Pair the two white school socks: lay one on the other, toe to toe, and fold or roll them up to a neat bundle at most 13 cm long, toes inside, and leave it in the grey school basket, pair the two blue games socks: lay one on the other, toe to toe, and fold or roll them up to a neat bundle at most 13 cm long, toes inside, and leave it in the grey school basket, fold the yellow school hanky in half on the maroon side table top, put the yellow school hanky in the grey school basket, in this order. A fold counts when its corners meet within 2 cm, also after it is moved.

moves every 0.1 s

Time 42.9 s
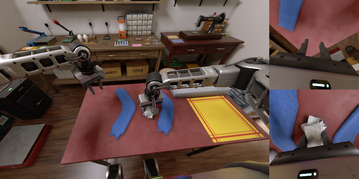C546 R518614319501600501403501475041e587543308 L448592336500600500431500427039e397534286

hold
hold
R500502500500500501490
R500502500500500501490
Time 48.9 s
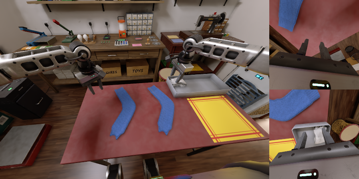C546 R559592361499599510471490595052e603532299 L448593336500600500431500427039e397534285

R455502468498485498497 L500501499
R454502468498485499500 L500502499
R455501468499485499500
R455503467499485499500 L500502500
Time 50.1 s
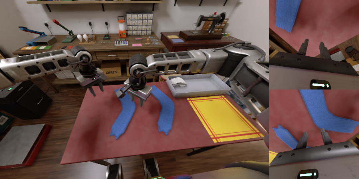C546 R499597318500600504416498554044e571534315 L448596336500600500432500427039e397535285

R456507469499485500500 L500507500
R456508469498485500500 L500507500500499500500
R455508468498485500496 L500508500
R456508468499485500500 L500508500
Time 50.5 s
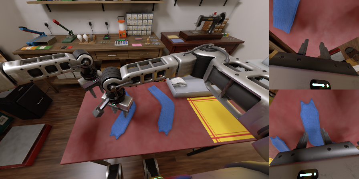C546 R480600304500600502406500534040e550537317 L448600336500600500433500426039e397537285

R457507470499485500500 L500507500
R463506474499487500500 L500506500
R472505480499490501500 L500505500
R485503489500495501500 L500503500
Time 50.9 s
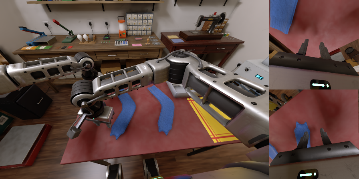C546 R464603293500600500401500514040e532540313 L448603336500600500433500426039e397538285

R495501496
hold
hold
B500500496
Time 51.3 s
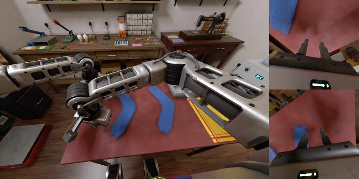C546 R462603292500600501401500513040e531540313 L448603336500600500433500426039e397538285

B500500482
R501500501 B500500465
B500500450
L501500501 B500500442
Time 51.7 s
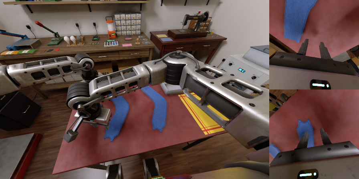C546 R463603292500600501401500514040e529540314 L448603336500600500433500426039e396538283

B500500440
L501500500 B500500447
B500500459
B500500476
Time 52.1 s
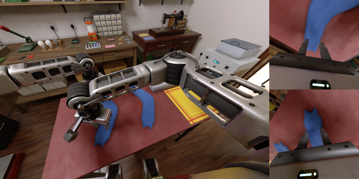C546 R462603292500600501401500513040e530540313 L448603336500600500433500426039e397538285

L499500499
L498500499
hold
hold
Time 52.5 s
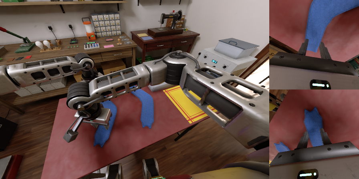C546 R463603292500600501401500514040e531540313 L448603336500600500433500426039e397538285

R500500500
hold
hold
R499510499 L501511500500502500500
R498520499 L502521501500503500500
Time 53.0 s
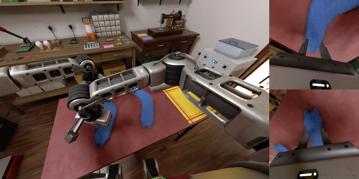C546 R462606292500600501401500514040e531541313 L448606336500600500431500427039e397539285

R498523499 L502523501500503500500
R499520499499500500494 L502520500500502500496
R499514500 L501515500
R500509500 L500509500
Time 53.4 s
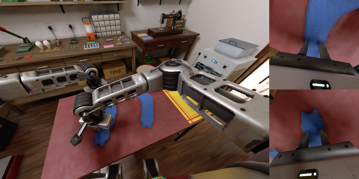C546 R462614291500600500401500514034e530545312 L448614336500600500430500429035e399543286

R500504500 L500504500
hold
hold
R500502500500500500490 L500502500500500500490
L500502500500500500490
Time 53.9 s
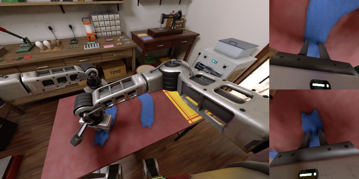C546 R462614291500600500401500513025e530546312 L448614336500600500430500429025e399544286

R500502500500500500495 L500502500500500500490
hold
hold
hold
R500502500500501500490 L499502500500500500490
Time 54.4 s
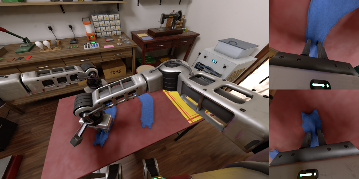C546 R462614291500600500401500514013e529545312 L448614336500600500430500429014e399544286

L499502500500500500490
R501502501500500500497 L499502500499500500497
hold
L500502500500500500500
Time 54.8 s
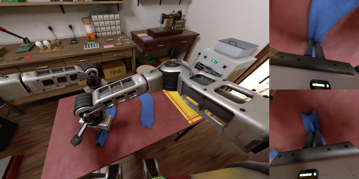C546 R462614291500600500401500514009e530545312 L448614336500600500430500429011e399544286

hold
R500502500500500500495 L499502500500500500494
R500502500500500500495 L499502500500500500494
hold
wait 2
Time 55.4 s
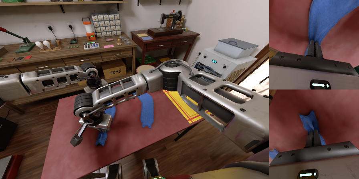C546 R462614291500600500401500514003e530545312 L448614336500600500429500429004e399544286

R500502501500500500490
hold
hold
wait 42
R500496500 L499496499
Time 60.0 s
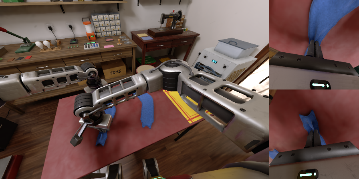C546 R462614291500600500401500514003e530545312 L448614336500600500429500429004e399544286

R500484500 L499484500
R500474500 L500473500
R501471500 L501471500
R500478500 L500479500
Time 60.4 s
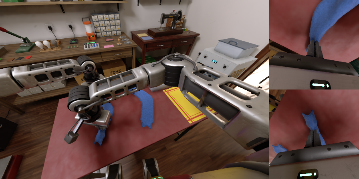C546 R462604291500600500401500514003e530540313 L448604336500600500430500429004e398539286

R500490500 L500490500
hold
hold
hold
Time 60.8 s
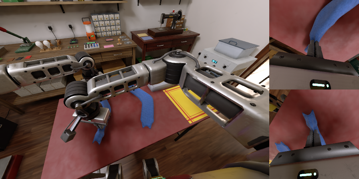C546 R462602291500600500401500514003e530539313 L448602336500600500430500429004e397538286

hold
hold
hold
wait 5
R513496505500501500500 L513496504500499500500
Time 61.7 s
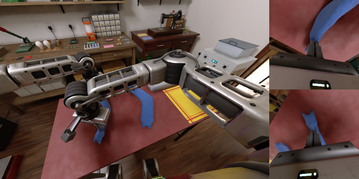C546 R462602291500600500401500514003e530539313 L449602336500600500430500429004e398538286

R527491510 L527491509500498500500
R539487514500502500500 L539487513500497500500
R546487515500503499500 L544486515500497499500
R549490517500503497500 L547489516501497498500
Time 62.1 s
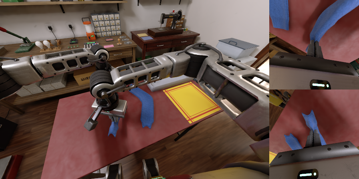C546 R480596298500600501402500517003e546536317 L466596342501600500433501426004e409537294

R550493517501502495500 L548492516501496497500
R550497517502502494500 L548496516501496495500
R550500518503502493500 L547499516502497494500
R550502518503502492500 L547501516503497494500
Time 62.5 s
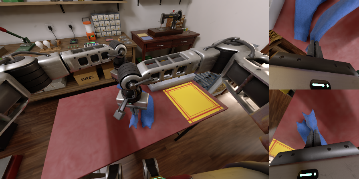C546 R502595306509599504403508521003e566532316 L487595349508600502437507423004e427537300

R550502517503502492500 L547501516503497494500
R550502517503503492500 L547501516502497494500
R548503517502503493500 L544502515502498494500
R536509513501501495500 L530507510501498498500
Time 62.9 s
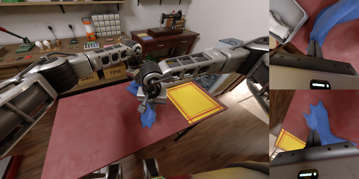C546 R523597313520598507405517525003e582530312 L507596356516599505441514420004e445539302

R521516507501501498500 L512512504499498503500
R502519501500501503500 L496515499498499507500
R488520496498500508500 L487516496498500508500
R481518494497500510500 L486517495498500507500
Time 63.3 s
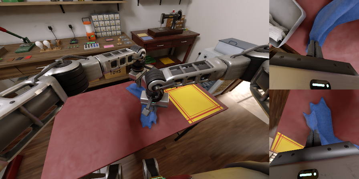C546 R523605313513599505404512525003e586535310 L505602355506600502441505419004e453540301

R480515493496500510500 L488517496498500506500
R482513494496500509500 L492517497498500504500
R486512495497500508500 L495517498499500502500
R491511497499500505500 L497517500500500501500
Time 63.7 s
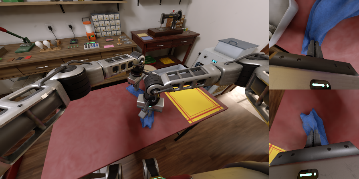C546 R516611310501600500403501525003e586540309 L502610354501600500441500419004e454544301

R497510499500500502519 L499515500500500501519
R500507500 L500508500
hold
L500501500
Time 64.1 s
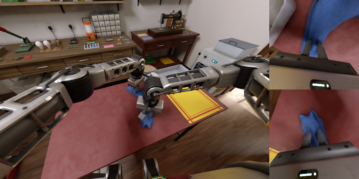C546 R516613310500600500403500524022e586542309 L502613354500600500441500419023e456545300

R500500500500500500523 L500501500500500500523
hold
hold
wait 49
R500489500 L500489500
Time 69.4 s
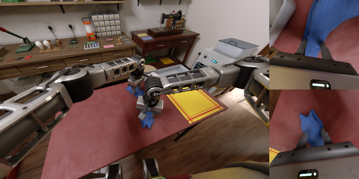C546 R516613310500600500403500524045e586542309 L502613354500600500441500419046e456545300

R502478501500501500503 L500478500
R512474506500502500503 L498474499
R524477512500503500500 L497477498500499500500
R535484518500504500500 L496484497
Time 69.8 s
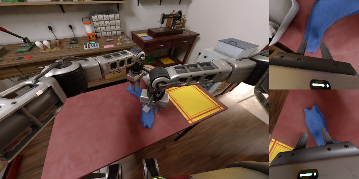C546 R521603313500600500404500527048e592536307 L501603354500600500442500419046e452540301

R542489522500505500505 L496491496500499500500
R546492524500506500500e532489475 L495494495500498500500
R546492524500507500503 L496494493500498500503
R546492525500507499500 L498495489500497500500
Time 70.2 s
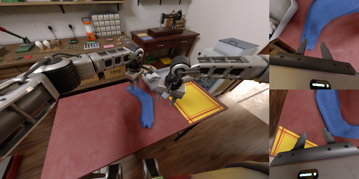C546 R540598323499600500407499536056e607532296 L499599351500600500443500418049e447539302

R545492526500506499503 L500496483500495500503
R544492527500506500500 L504498472500493500500
R542492527500507500500 L508500462501490500504
R536493525500506499500 L512502455501489500500
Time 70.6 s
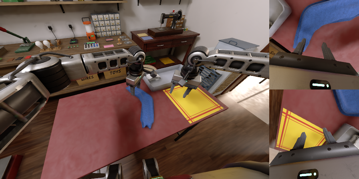C546 R560595335499600500411499545059e614531287 L501598340500600502453501412056e439538302

R529493522500505499504 L514504452501488499504
R523494520500504500500 L516506451501487499500
R520495518501504500500 L516506450500487499504
R518495517501504499500 L517506450500488500500
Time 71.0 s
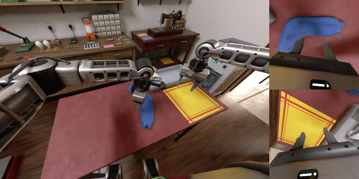C546 R571592344499600500414500551063e614530287 L508600318501600504470504405064e437540302

R517495516500504499503 L516506452501488500500
R514496514500503500500 L513505460501490499500
R511498511500502500500 L510504470500492499500
R506499506 L505502484
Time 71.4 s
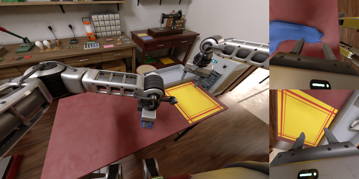C546 R577590350500600500416500555066e613530288 L514603301501600505485505401064e441543301

L502501495500499500503
hold
R500500500 L500500500
hold
hold
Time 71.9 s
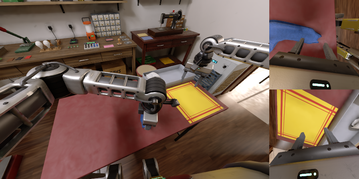C546 R578590351500600500416500555066e613530288 L514603299501600505486505401067e442543301

L502512500500499500500
L504523499
L503525498500499500500
L501520500500499500488
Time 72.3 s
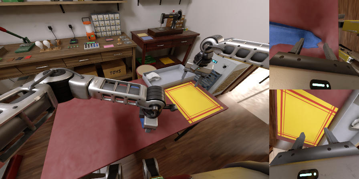C546 R578590351500600500416500555066e613530288 L515612299501600505487505401067e443547301

L501512503
L501505505501500500474
L501501506502500500500
L501501507502500500490
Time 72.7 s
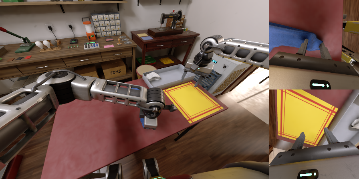C546 R578590351500600500416500555066e613530288 L516613301501600507488507401031e444548300

L501501509503500499490
L501501509503500499490
L500501508504500500490
L500501508505500500490
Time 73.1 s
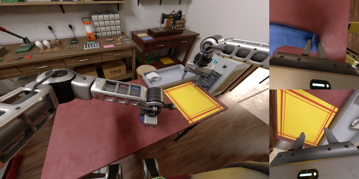C546 R578590351500600500416500555066e613530288 L516613305502599513488513402011e444547301

L501501508505500499490
L501500507503500499495
L500492507501499500495
L500483508499497500500
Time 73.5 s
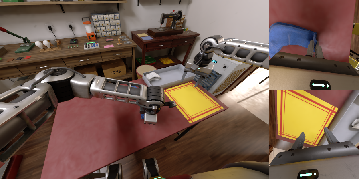C546 R578590351500600500416500555066e613530288 L516611308502599516489516402006e444546301

L501477510496494500500
L502477511494493500500
L502486507496496500490
hold
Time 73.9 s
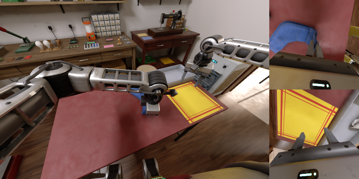C546 R578590351500600500416500555066e613530288 L517603311501599510496510401005e444542301

L500500501500499500500
hold
L500500502499499500500
L501496511497494500500
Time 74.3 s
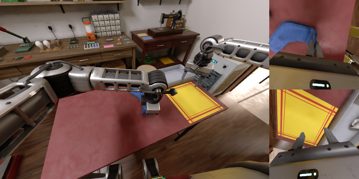C546 R578590351500600500416500555066e613530288 L517603312501600509498509400005e445542302

L502491521495488500500
L502490527494485499500
L500493529495484500500
L496498532496483500500
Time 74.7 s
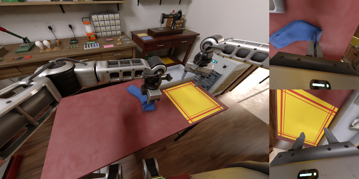C546 R578590351500600500416500555066e613530288 L517600325500600501521501402005e448541302

L492503532498483500500
L490508529500485500500
L490512526500488500500
L491516521500491500500
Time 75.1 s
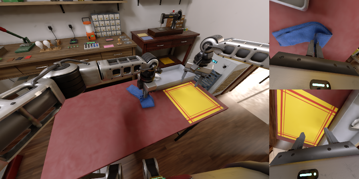C546 R578590351500600500416500555066e613530288 L513604337500600499541499409005e450543301

L493516516501494500510
L494511512501497500500
L495506510500498500528
L496502509
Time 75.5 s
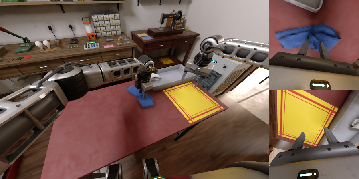C546 R578590351500600500416500555066e613530288 L510608342500600499545499411036e452545301

L496500508
hold
hold
L500500500
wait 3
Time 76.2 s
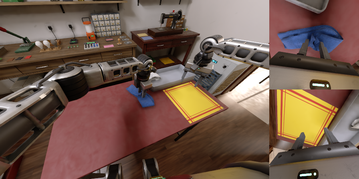C546 R578590351500600500416500555066e613530288 L509608344500600500545500411036e452545301

R497500500 L498490499500501500500
R491500501500501500500 L494480497500504500500
R475501504500502500500 L484480492500509500500
R459503506500502499500 L474485487500515500500
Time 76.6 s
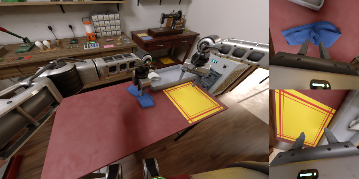C546 R572591351500600500417500556066e611530291 L506602342500600500539500408036e446541302

R451503507499503499500e476497527 L469488484500517500500
R449503506499503500500 L468489483500518500500
R450503506500503500500 L469489483499518500500
R450505506500503499500 L468490484499518500500
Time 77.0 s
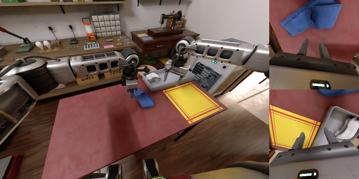C546 R551593354501600499420502560066e599531302 L492598335500600500513500401036e429539300

R450505507500503499500 L468491484500518500500
R450505507500503500500 L468493483500518500503
R451505507500503500500e460500520 L469494483499518500500
R451506506499502500500 L469495484499518501500
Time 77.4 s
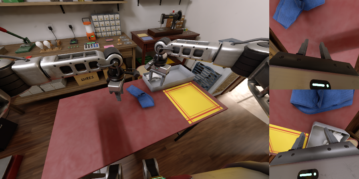C546 R529595357502600498423503563066e582531312 L478594327501600500485500401039e413537296

R451506507500502500500 L469497484500517501500
R451507506500503499500 L469498484500517500500
R451508506500503499500 L469499484499517500500
R453508506500503500500 L470499485499517500500
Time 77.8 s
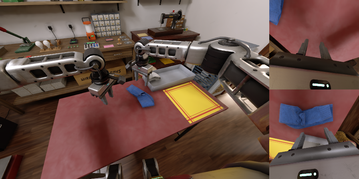C546 R507598360504600497425505566066e561533317 L465592320500600500459500409039e400536288

R462506505500502500500 L476499487500514500500
R472504504500501500500 L483499490500510500500
R485502502 L491499495499506500500
R495501501 L497500499
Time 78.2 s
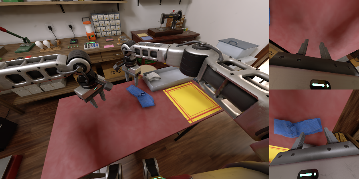C546 R494600361504600496427505568066e547535317 L457592316501600500445500417039e393535282

hold
hold
R500512501
R499523501 L500500500
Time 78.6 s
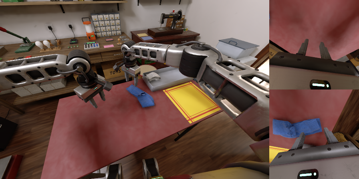C546 R494602362504600497427505568066e546536317 L456592316500600499445500417039e393535282

R498527500
R498525501500500500497
R500520500
R501513499500500500487
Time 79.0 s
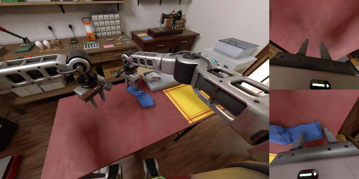C546 R493612361504600496427505568063e543542315 L456592316500600499445500417039e393535282

R503506497500500499500
R505502496499500499490
R506502495498500499490
R506502494498500498490
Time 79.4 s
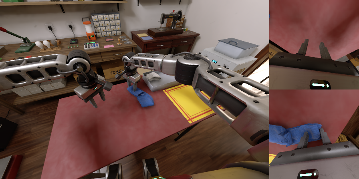C546 R495613360505600495427507568040e544543316 L456592316500600499445500417039e393535282

R506502494498500497490
R506502495497500497490
R506502494497500497490
R506502494497500496490
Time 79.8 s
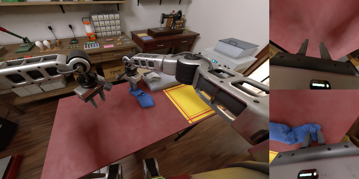C546 R497613358509599492427512567020e545543316 L456592316500600499445500417039e393535282

R506502495497501496490
R506500495498501498494
R505492495500500500494
R505484496502500503500
